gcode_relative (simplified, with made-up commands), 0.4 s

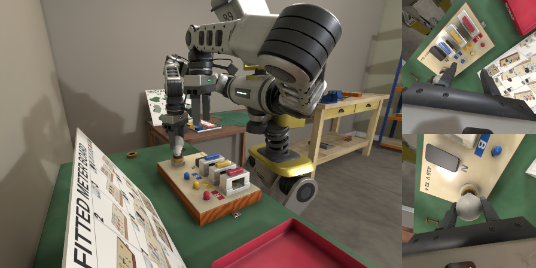R 358 -41 927, 0 -1 -100, 65 76 -1, 51. L 310 141 1060, -1 0 -100, 65 76 0, 55. Base. Camera 462 669 1183, -26 -92 -29, -96 28 -2

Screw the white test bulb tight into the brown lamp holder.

T1 G91 G1 X-0.2 Y-0.2 Z-0.7 A0.5 B-0.1 C-47.2 S47.4
